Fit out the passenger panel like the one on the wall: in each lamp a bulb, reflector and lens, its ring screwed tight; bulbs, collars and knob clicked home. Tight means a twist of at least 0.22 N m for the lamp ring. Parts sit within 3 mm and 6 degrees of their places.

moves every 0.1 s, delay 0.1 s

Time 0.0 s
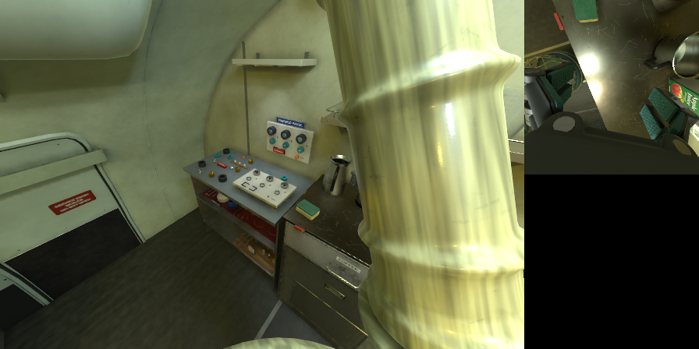C534 R597594372500600500594500534112e521468308 E480534

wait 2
R500499500
Re499503498
hold
Re497507495
Re496509494
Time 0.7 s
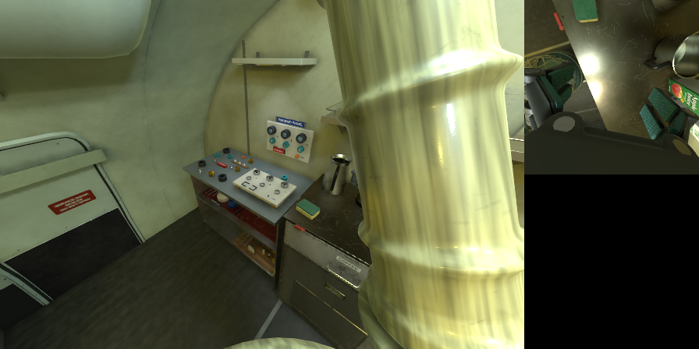C534 R597593372500600500594500534112e520469307 E480534

R499499499e496510494
Re496509493
Re497512493
Re496514493
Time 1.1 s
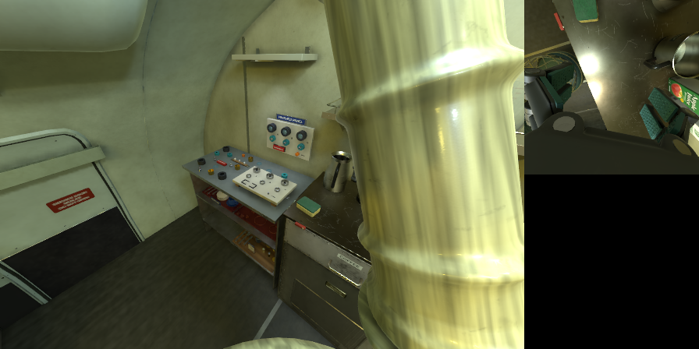C534 R597587372500600500594500533112e519468304 E480534

Re496514493
Re496515492
Re496517491
Re496518491
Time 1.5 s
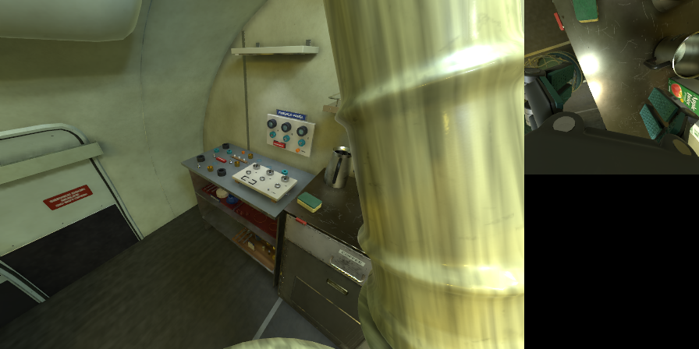C534 R597580372500600500594500534112e517467300 E480534

Re496518491
Re496518492
Re497518492
Re497518492
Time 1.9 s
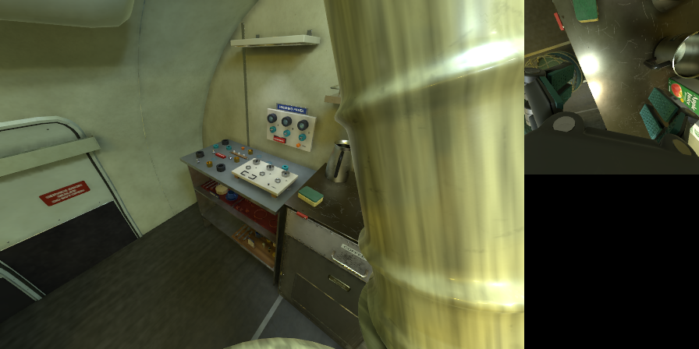C534 R597571372500600500594500534112e515466297 E480534

Re498518492
Re498518492
Re498518493
Re498518493
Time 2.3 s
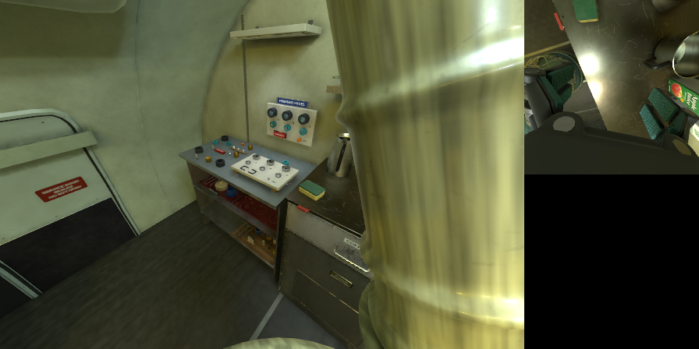C534 R597562372500600500594500533112e514465293 E480534

Re499518493
Re499519494
Re499519494
Re499519494
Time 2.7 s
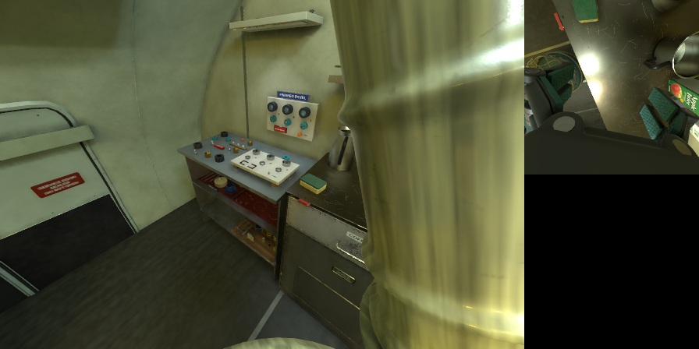C534 R597553372500600500594500534112e514464290 E480534

Re499519494
Re500519495
Re500519495
Re500519495
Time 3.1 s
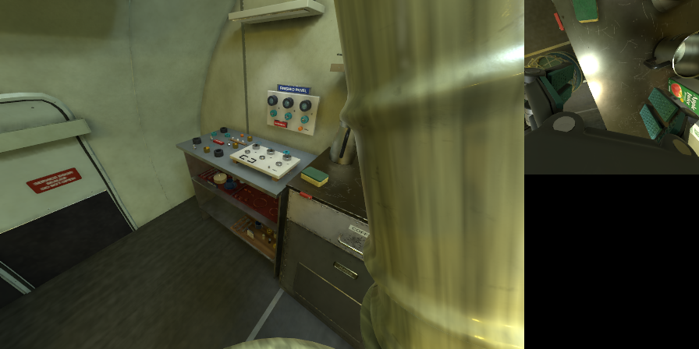C534 R597545372500600500594500533112e514462289 E480534

Re500519496
Re501516496
Re501512497
Re501510498
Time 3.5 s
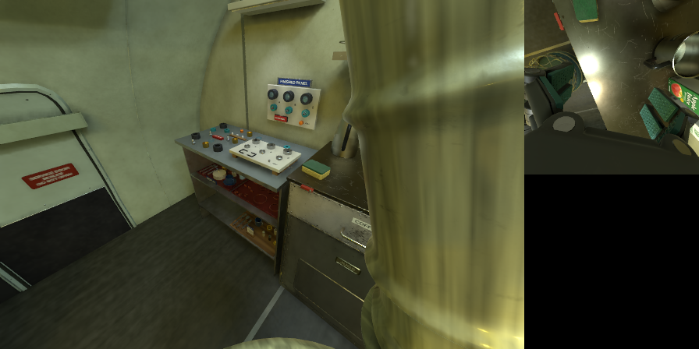C534 R597537372500600500594500533112e514462287 E480534

R500501499e501509498
Re501507499
hold
Re500504500
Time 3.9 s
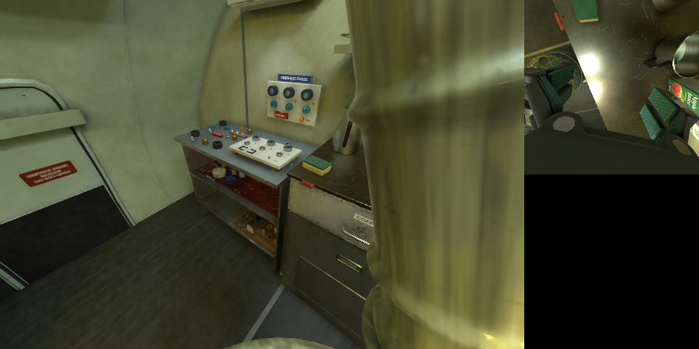C534 R597532372500600500594500533112e514461286 E480534

hold
hold
hold
hold
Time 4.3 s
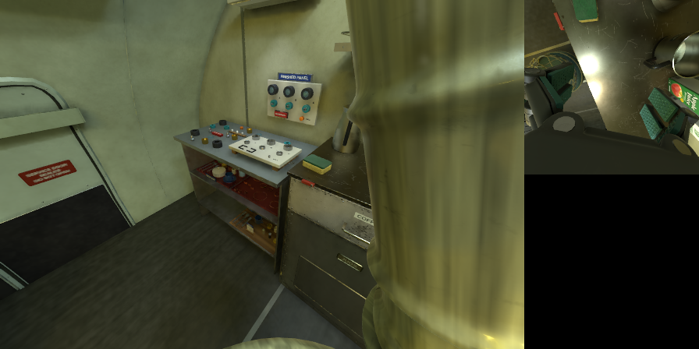C534 R597531372500600500594500533112e514461286 E480534

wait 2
R499501500
R497502500499500500500
R495505501498500500500e502500500
R492507502497500501500e504499500
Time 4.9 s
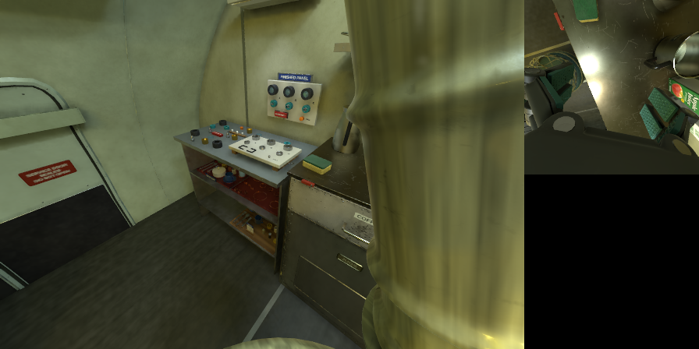C534 R596532372500600499594500533112e514461286 E480534

R490509502496499501500e505499501
R487511503495499501500e505499501
R483513503494500501500e505499501
R481515502493500501500e506499502
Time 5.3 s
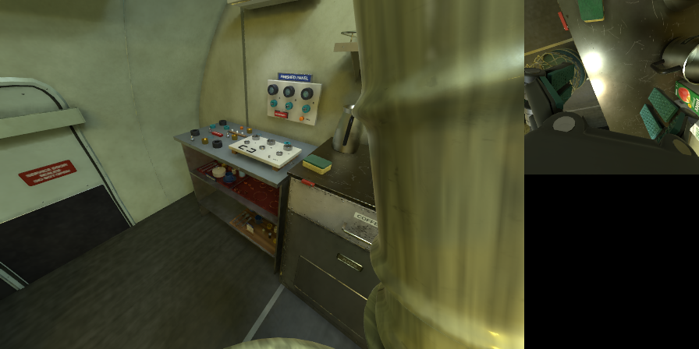C534 R592536373499600493594503534112e516461286 E480534

R479516502492499501500e507498502
R476517502491499500500e508498502
R474517501491499500500e509498502
R471518501491498499500e510498502
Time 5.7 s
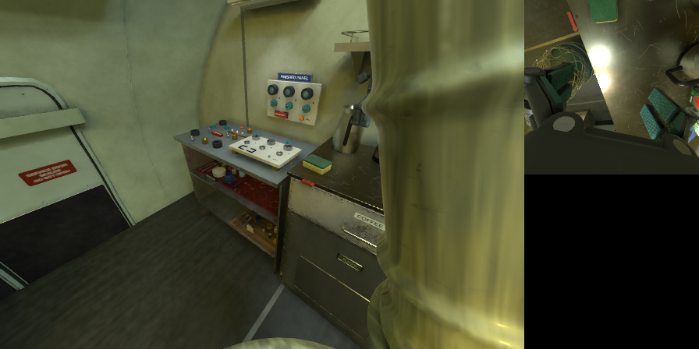C534 R582544374499598480594508534112e519460287 E480534

R469517500490498499500e511498502
R467516498489497498500e512498502
R466516497490497497500e512498502
R464514496490497496500e512498502
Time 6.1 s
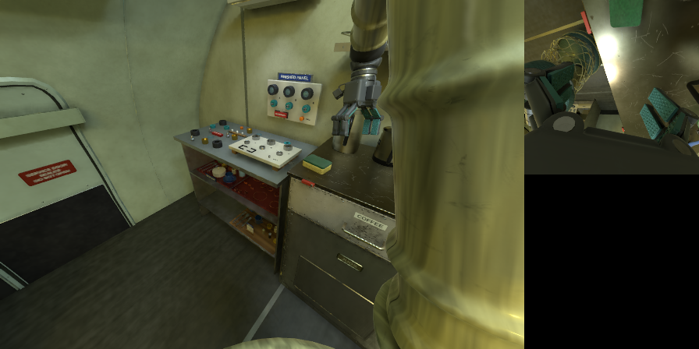C534 R570550374502594467593511536112e522460288 E480534

R463512495491496495500e514498502
R462511494491495494500e514498502
R461508492492495494500e514498502
R461506492494494493500e515497501
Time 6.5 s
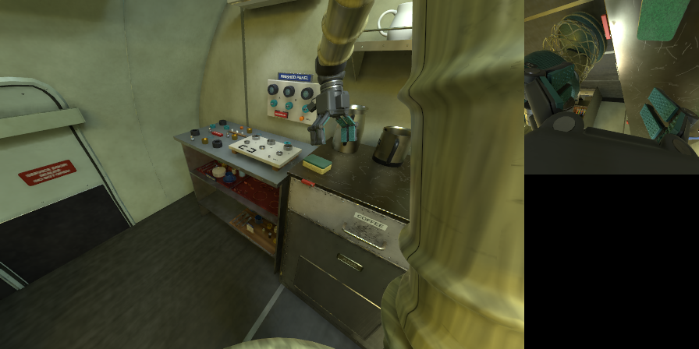C534 R552556371514587453591507541112e528459289 E480534

R460503491495494492500e516497501
R458501490497495492500e519498502
R454501490499499494500e523499505
R451500489500505497500e528500509
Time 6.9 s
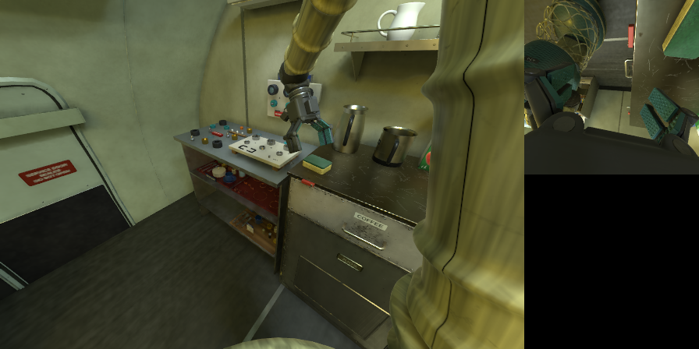C534 R537558368527582450588500548112e533458289 E480534

R450497488500509499500e532501512
R451493486501511501500e535502513
R453489484500512501500e535503513
R456485481500512501500e535504513
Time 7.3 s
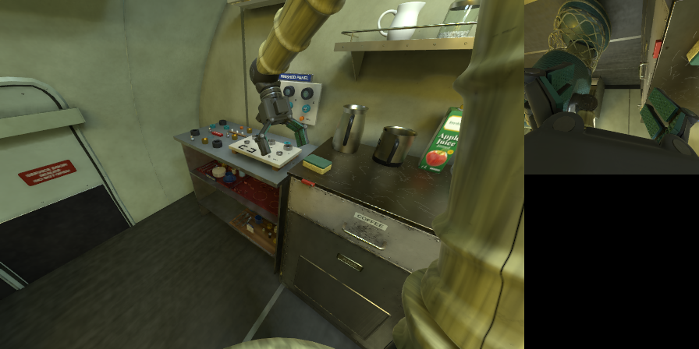C534 R516556363526582448592495539112e545458293 E480534

R460486479500510500500e537506514
R467491477501506499500e538509517
R476500477503501499500e538511520
R483508478505497499500e538513521
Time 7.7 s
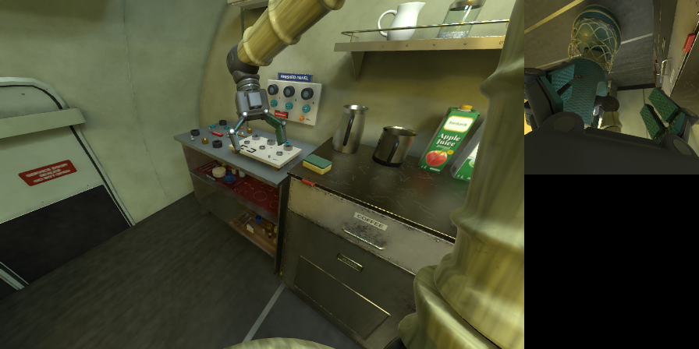C534 R499551354521582447596493527112e559460299 E480534

R487509479507496500500e537514520
R489507481509496501500e535515519
R490504482509496503500e534516517
R491501483510496504500e532516516
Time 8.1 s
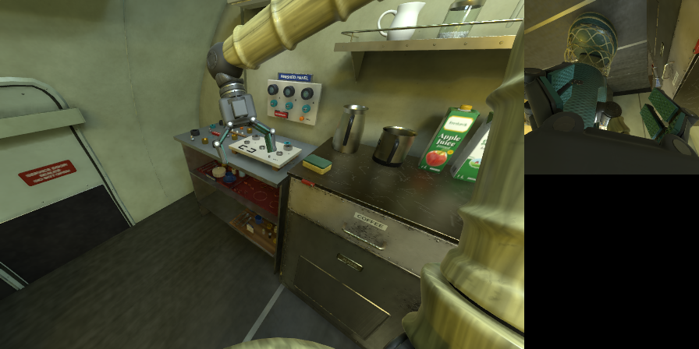C534 R492554344525588460594488533112e577467308 E480534

R492499484510497504500e530516514
R492497485510498505500e528516513
R493495487510498506500e527516511
R494493488509499507500e526515510
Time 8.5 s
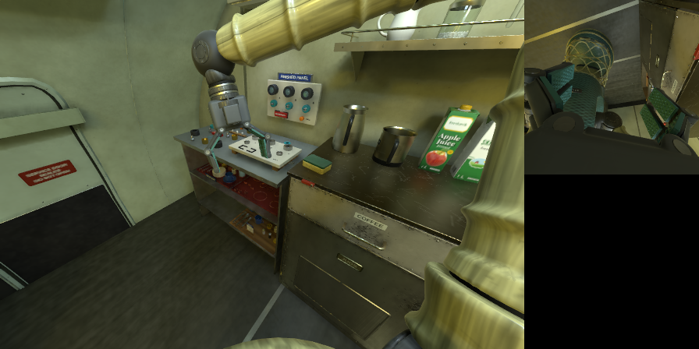C534 R488553337521595475593489535112e589474313 E480534

R495493489509500507500e524515509
R496492490508500507500e521514508
R496492491507500507500e519513506
R497492492506500506500e516512506
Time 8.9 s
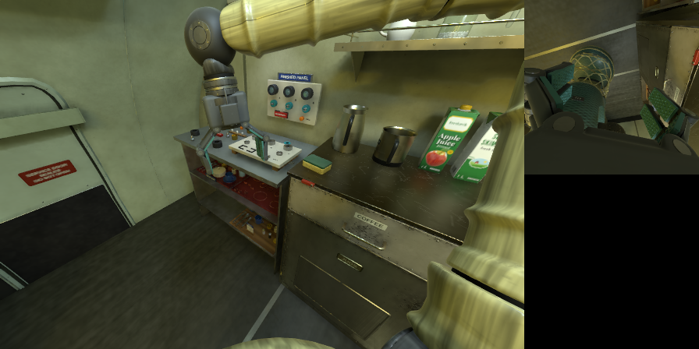C534 R487551333512598487594493535112e596478316 E480534

R497493494506500505500e514510505
R498493495505500505500e512509504
R499494495504501504500e511507503
R499495496503501504500e509506502
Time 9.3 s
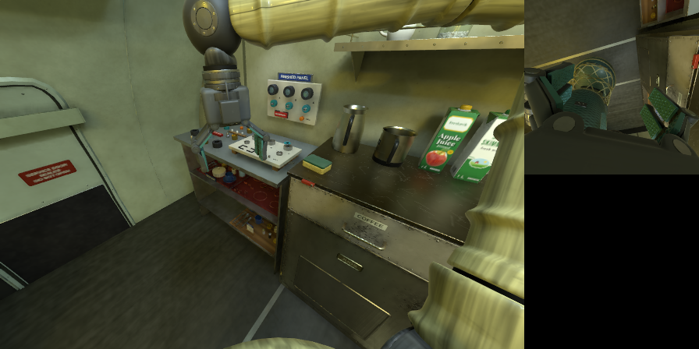C534 R486547330503600497594498534112e604483318 E480534

R499496498502500503500e506504501
R499498498e503503501
Re501501501
hold
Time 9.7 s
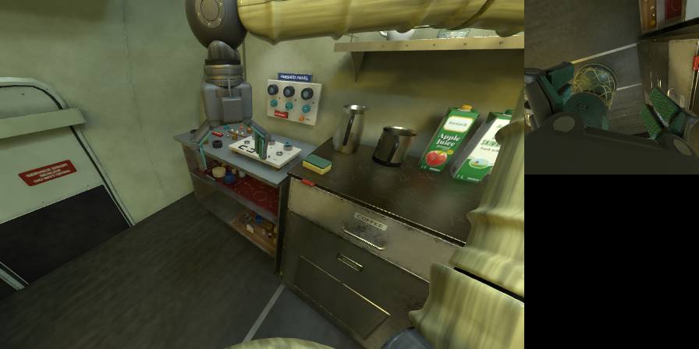C534 R485546329500600500594500534112e605485319 E480534

hold
hold
B501500502
B503500509
B507500522
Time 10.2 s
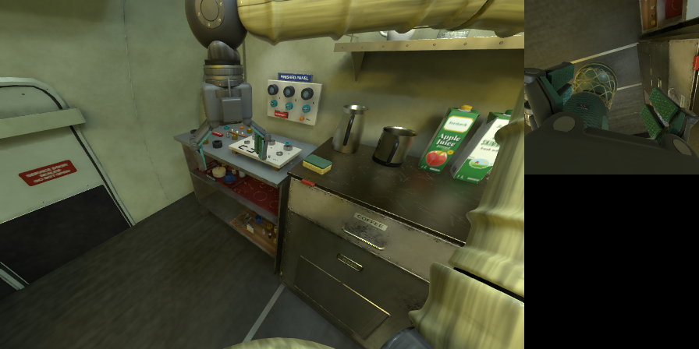C534 R485546329500600499594500534112e605485319 E480534

B512500535
B516501546
R498500501 B519501556
R498500500 B521501564
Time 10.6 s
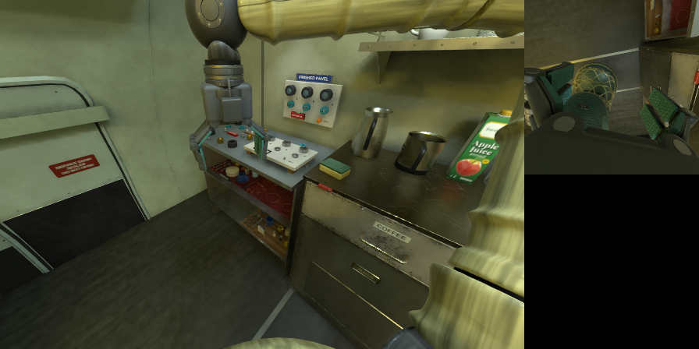C534 R485546329500600499594500534112e602485322 E480534

B524502571
B526502576
R498500500 B526502576
R499500499501500500500 B526502575
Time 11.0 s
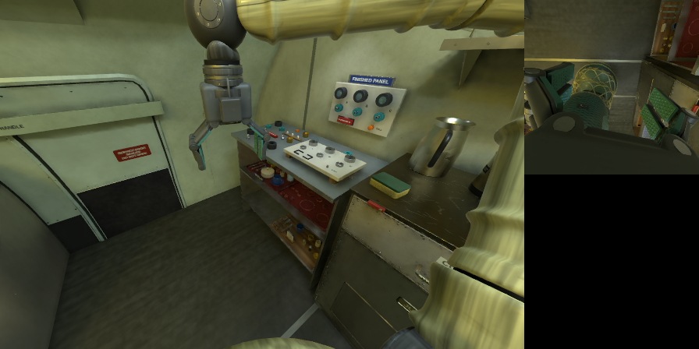C534 R485546329500600499594500534112e605484319 E480534

B525502573
R499500500 B523502567
B521501560
B518501551
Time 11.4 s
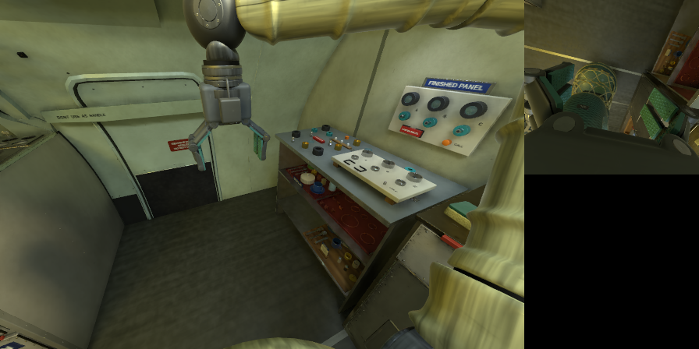C534 R485546329500600500594500534112e605484318 E480534

R501499499 B514501542
B510501530
R501499499 B506500517
R502500499 B503500506
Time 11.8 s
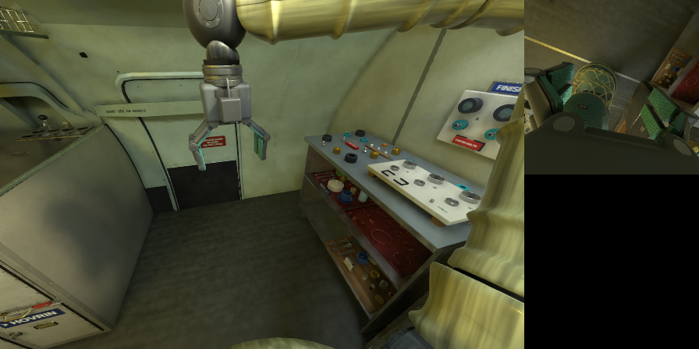C534 R485546329500600500594500534112e605484319 E480534

B506500501
B512500500
B520500500
B527500499
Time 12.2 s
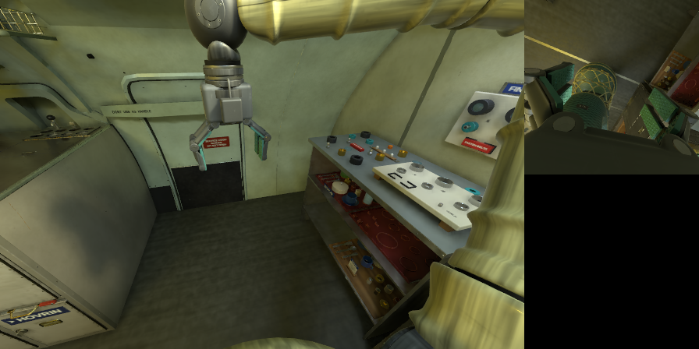C534 R485546329500600500594500534112e605484320 E480534

B534500499
B540500499
R499500501 B546500499
B552500499
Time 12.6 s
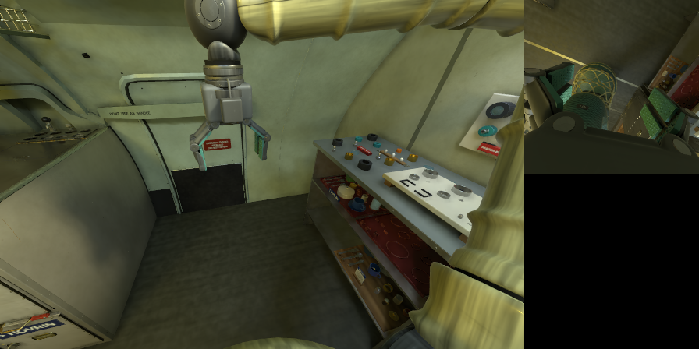C534 R485546329500600500594500534112e604484321 E480534

B557500500
B561500500
B565500501
B568500501
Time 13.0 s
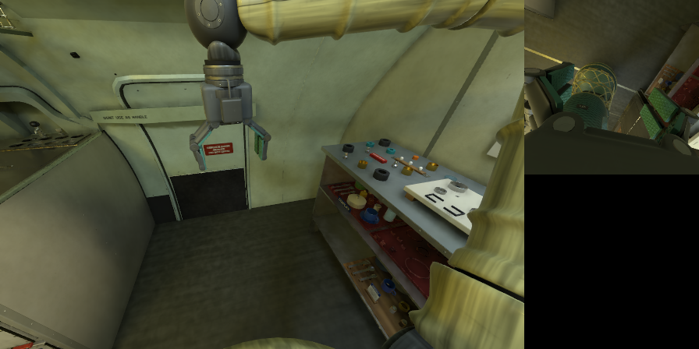C534 R485546329500600500594500534112e605484318 E480534

B571500501
B573500501
B573500501
B573500500
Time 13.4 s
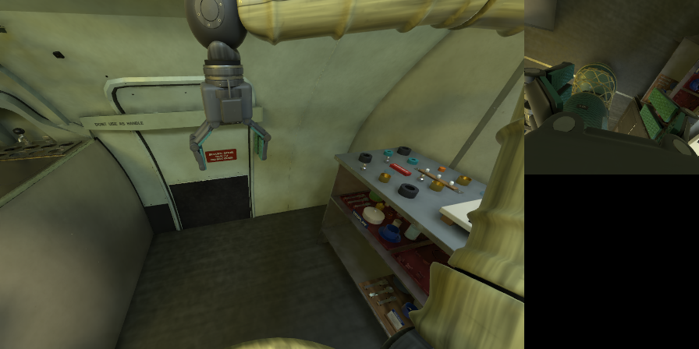C534 R485546329500600500594500534112e605484318 E480534

B572500500
B571500501
B569500501
B567500501
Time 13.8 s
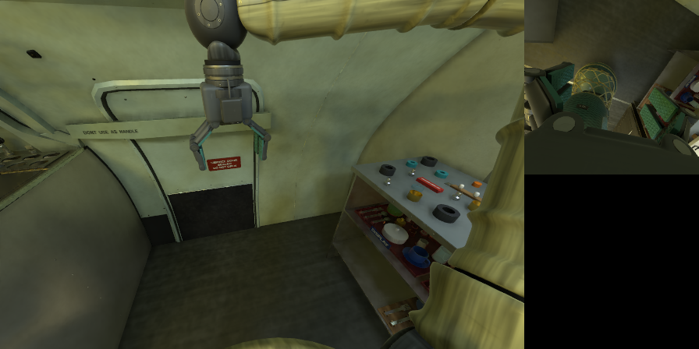C534 R485546329500600500594500534112e604484322 E480534

B563500501
B559500500
B554500500
B548500500
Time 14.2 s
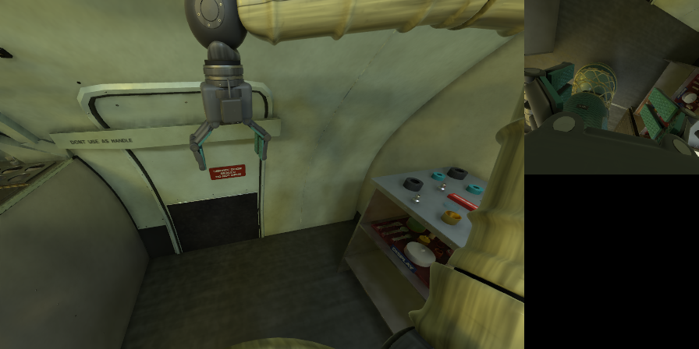C534 R485546329500600500594500534112e605484318 E480534

B542500501
B536500501
B530500500
B523500500
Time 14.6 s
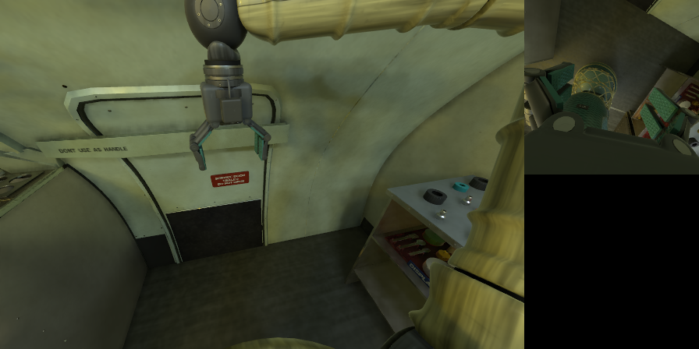C534 R485546329500600500594500534112e605484318 E480534

B516500500
B508500500
B503500499
B502500495
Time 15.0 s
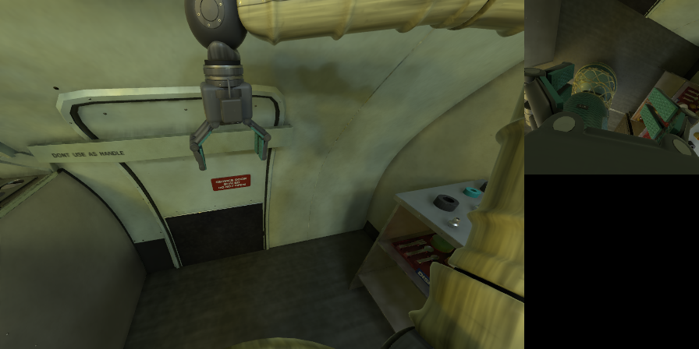C534 R485546329500600500594500534112e605484318 E480534

B504500489
B506500482
B508500475
B511500468
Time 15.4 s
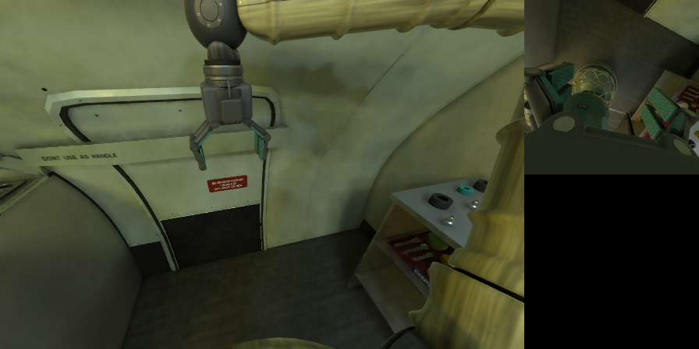C534 R485546329500600500594500534112e605484318 E480534

B513500462
R500500501 B515500456
R501500500 B517499450
B518499444
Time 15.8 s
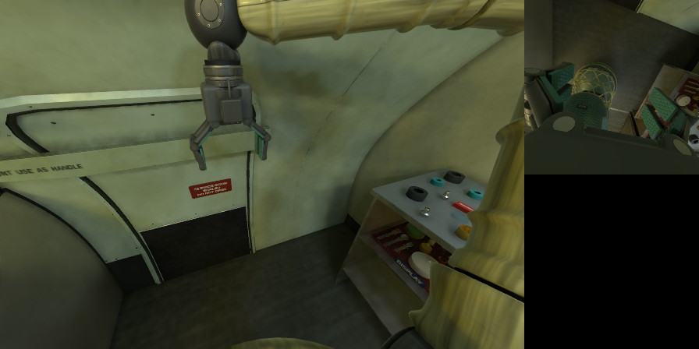C534 R485546329500600500594500534112e605484318 E480534

B520499441
B522499437
B524499432
B525498427
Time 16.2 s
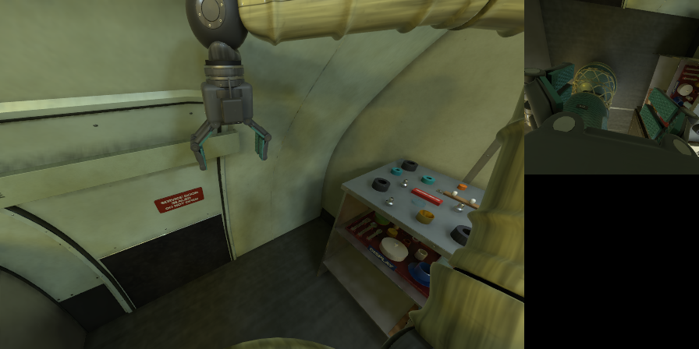C534 R486546329500600500594500534112e606484318 E480534

R501499500500501500500 B526498423
B527498422
B528498420
B529498417
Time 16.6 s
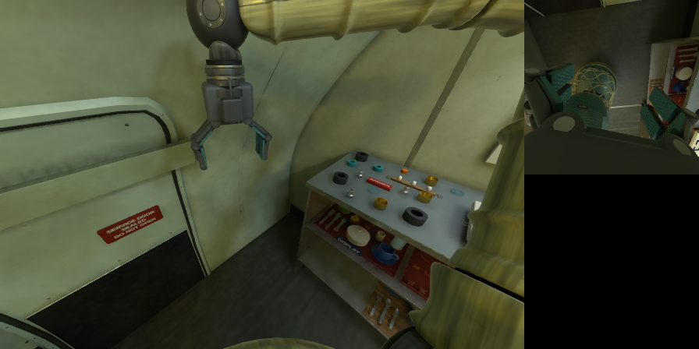C534 R486546329500600500594500533112e609484316 E480534

B529498416
B529498415
B530497414
B530497413
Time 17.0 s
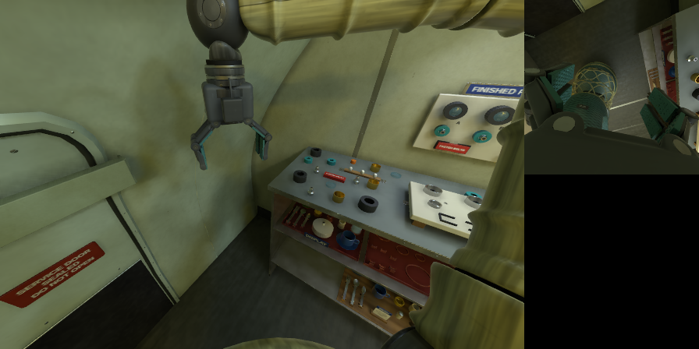C534 R486546329500600500594500533112e606485318 E480534

B529497415
R500500499 B529497417
B529497419
B528498421
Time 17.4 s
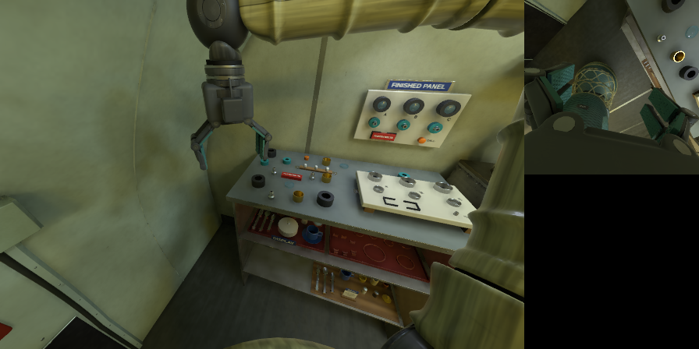C534 R486546329500600500594500533112e609485316 E480534

B527498423
B526498425
B525498428
B524498432
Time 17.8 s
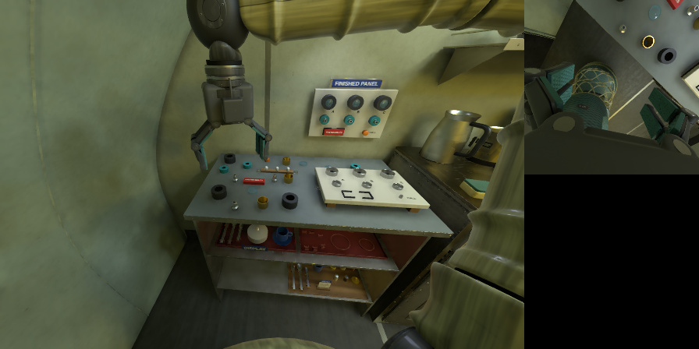C534 R486546329500600500594500533112e608485317 E480534

B522498436
B520498441
R499499499 B519498446
B517498451
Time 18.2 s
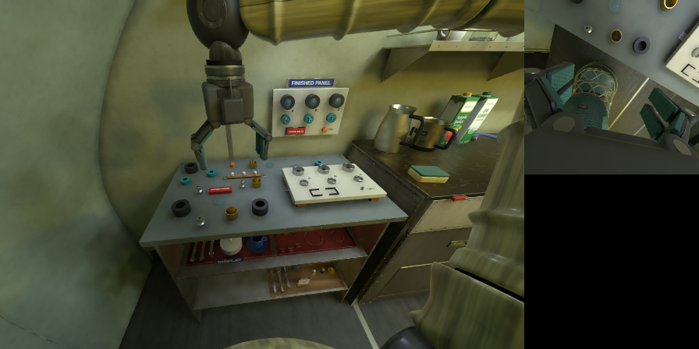C534 R486546329500600500594500533112e606485318 E480534

B515499457
B513499463
B511499467
R499500500 B509499473
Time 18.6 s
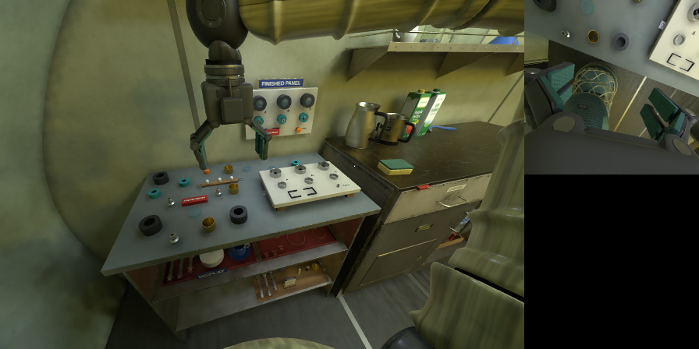C534 R486546329500600500594500533112e606484318 E480534

R499500499500499500500 B507499480
B504499486
B502499492
hold
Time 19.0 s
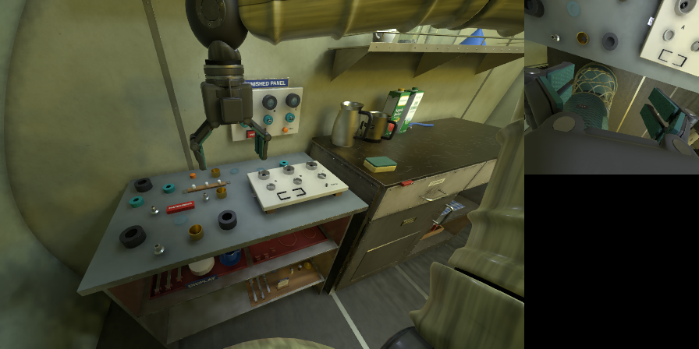C534 R485546329500600500594500534112e606484318 E480534

R499500500
hold
hold
B500500500
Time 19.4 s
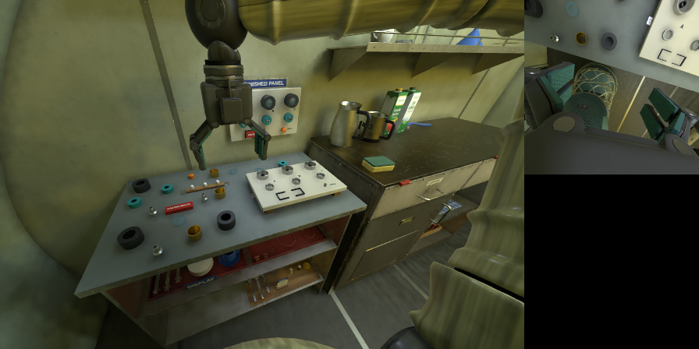C534 R485546329500600500594500534112e605484318 E480534

E509505
E527514
E545524
E547525
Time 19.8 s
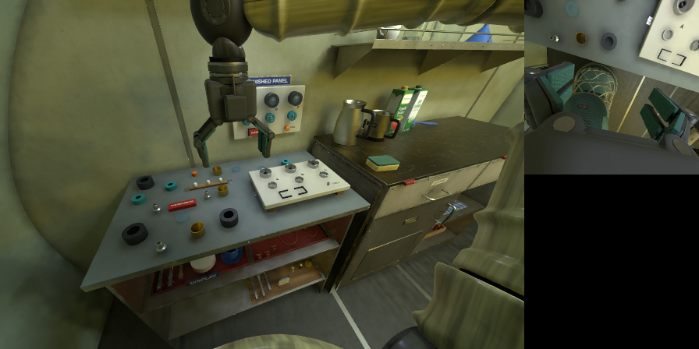C536 R492545330500600500596500528112e611484312 E484536

E533518
hold
hold
hold
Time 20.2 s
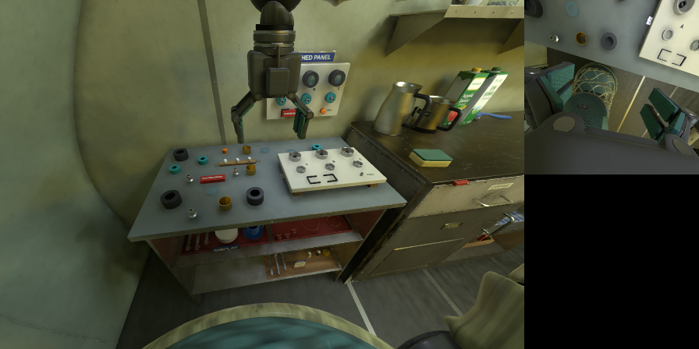C540 R506543331500600500599500515112e622482297 E492540

hold
hold
hold
R496504505500500500460
R492508511500500500460
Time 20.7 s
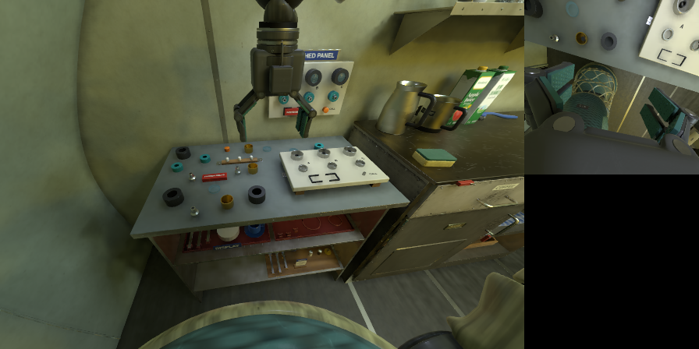C540 R506544332500600500599500514110e621482297 E492540

R487514519500500500460
R483519525500500500460e481501521
R479524532500500500482e476503527
R476528536e472504529
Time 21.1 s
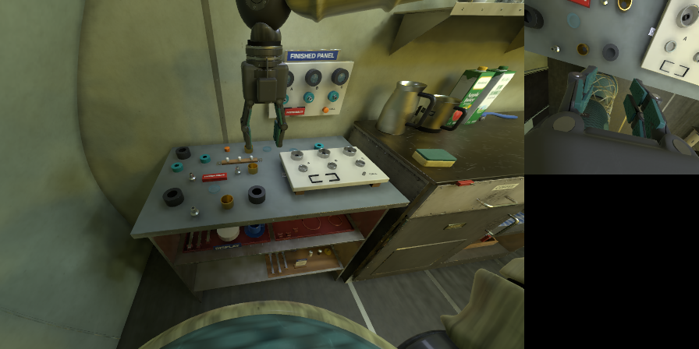C540 R499552342500600500599500514051e613482305 E492540

R475528537e471505529
R475528536e471507529
R475528537e471508529
R475529538e470510528
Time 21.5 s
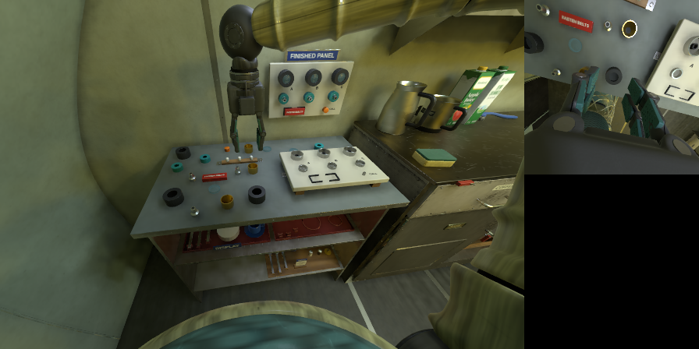C540 R490562356500600499599500514051e603484315 E492540

R475528538e470512527
R476528537e470513527
R476528537e470514526
R475528537e469516525
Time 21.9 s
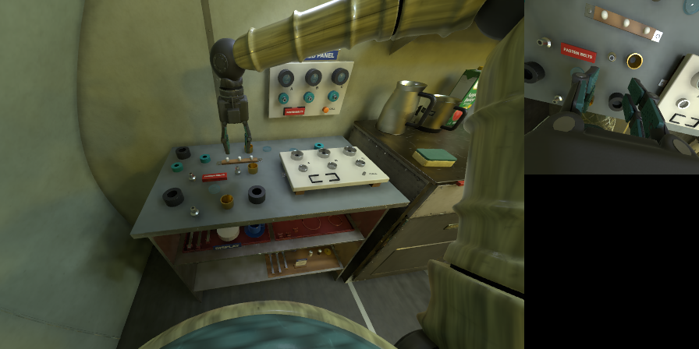C540 R480575372500600499599500514051e590489327 E492540

R475528537e469518525
R476527536e470518523
R479524532501499500500e473517520
R482520527e477516516
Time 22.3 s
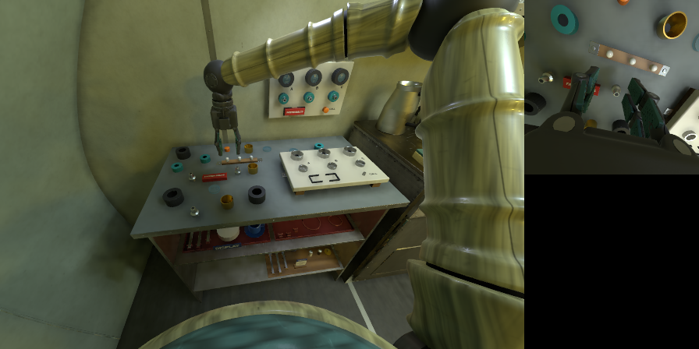C540 R469587388500600499599500514051e576496338 E492540

R487514520
R492508513
R496503505
hold
